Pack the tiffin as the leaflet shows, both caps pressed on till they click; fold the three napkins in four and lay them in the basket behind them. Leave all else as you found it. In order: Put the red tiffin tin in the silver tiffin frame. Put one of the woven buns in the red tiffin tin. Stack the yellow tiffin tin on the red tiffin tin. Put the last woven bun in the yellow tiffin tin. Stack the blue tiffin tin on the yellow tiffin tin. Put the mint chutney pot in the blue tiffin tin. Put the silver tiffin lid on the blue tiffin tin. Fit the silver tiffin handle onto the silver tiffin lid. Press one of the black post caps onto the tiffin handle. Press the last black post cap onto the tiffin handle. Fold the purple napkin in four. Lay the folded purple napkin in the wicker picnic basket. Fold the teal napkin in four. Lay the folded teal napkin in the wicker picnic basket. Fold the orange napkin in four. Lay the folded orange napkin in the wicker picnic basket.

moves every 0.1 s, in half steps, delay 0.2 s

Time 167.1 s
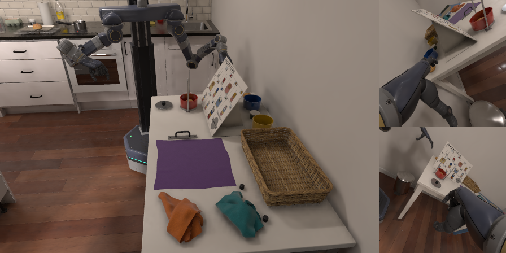C534 R377648593521598499598479493038t515510624i515584626m506544574r490540566l479539559e316640653 L558669667504598482480518596096t515535607i521372608m504371610r487370606l470378587e508674736

L531476556493486498500i500505504m500505504r500505504l501503503e500502492
L531476556494486500500t500496504m500505504r500505504l501502502e504498496
L530478552496488498500t500496503i500499500m500499500r500504503l501502502e509498495
L522484537497490497500t500491505i500504502m500502500e507498496
L514490523499494499500t500498501i500503502m500502502
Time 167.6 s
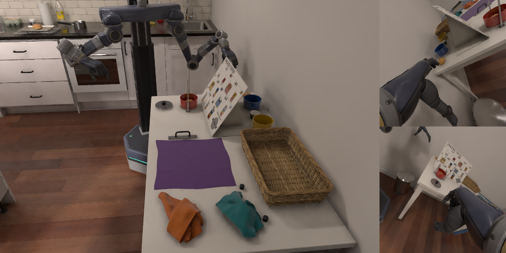C534 R377648593521598499598479493038t515510624i515584626m506544574r490540566l479539559e316640654 L566663680507597478469523592096t515531612i521377613m504377614r487377611l471381590e507675734

L507494513t500497501i500504502m500502501
Lt500505496i500498499m500499500l500499500
Lt500499501i500500501m500501500
Lt500489506i500505503m500504502l500500501
Lt501478510i500512505m500507503
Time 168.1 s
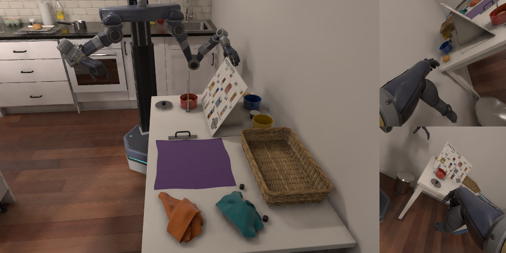C534 R377648593521598499598479493038t515510624i515584626m506544574r490540566l479539559e316640653 L569662685509597477466524591096t515528613i521379614m504377614r487378612l471381590e509674734

Lt500505497i500499500m500500501
Lt500512494 B504503494
Lt500513494i500493497 B515510481
B528519466
B538526453
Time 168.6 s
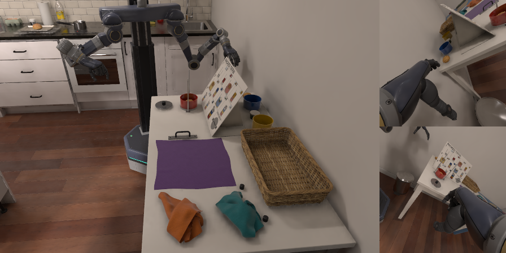C534 R376648593521598499597479492038t515510624i515584626m506544574r490540566l479539559e316640654 L569661682509597477467525591096t515526615i521380615m504379616r487378612l471382591e509674733

B544530445
B546530443
B543528447
B535524456
B524517469
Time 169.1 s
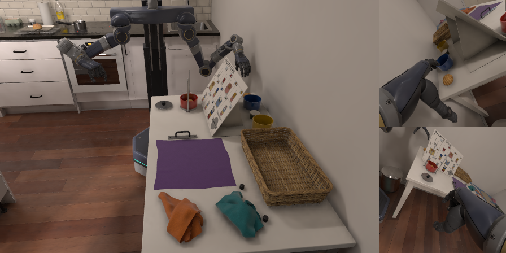C534 R376648586520598495594480473038t515510624i515584626m506544574r490540566l479539559e326640658 L582662638504597476485524596096t515528614i521379615m504379616r487378612l471382591e530674702

B511507485
hold
hold
hold
hold
